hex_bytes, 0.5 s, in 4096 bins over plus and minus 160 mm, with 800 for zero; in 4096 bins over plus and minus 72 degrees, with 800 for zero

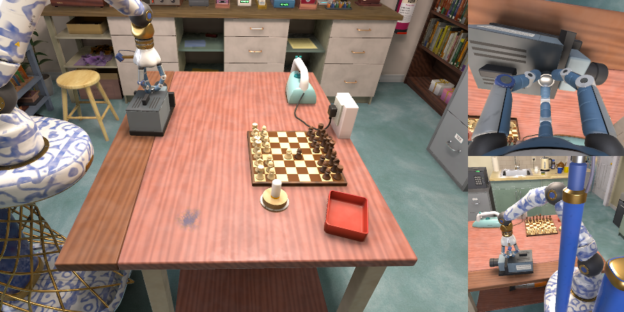R -292 514 1073, -1 100 0, 38 0 93, 21, tips 0 -18 146, 16 10 146, -17 8 146. Base. Camera 637, 1 61 79, 100 -2 0

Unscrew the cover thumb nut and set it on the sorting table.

7FE8017FE8047F9170F48800800800800800800803811805800800800
